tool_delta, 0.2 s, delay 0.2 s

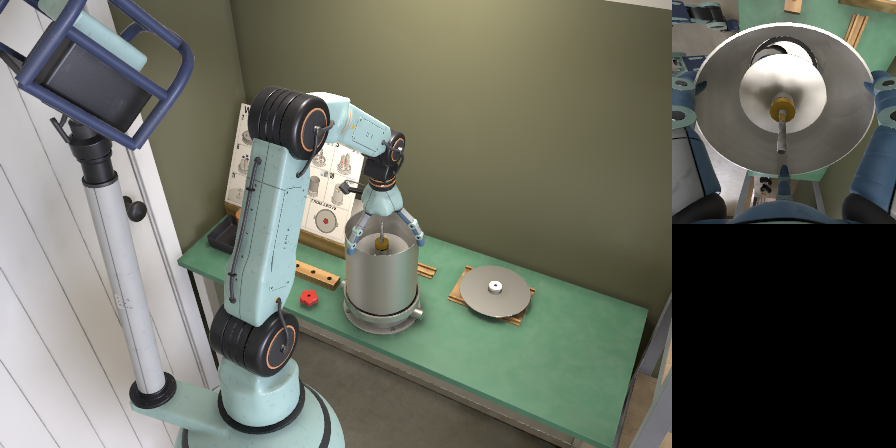R 61 957 1061, -1 100 0, 79 1 61, 142, tips 0 -92 139, 81 46 138, -81 47 139. Base. Camera 1203, -3 65 76, 100 5 0

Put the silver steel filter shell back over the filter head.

R499500506t500537510i449471510m551471510 B500500500
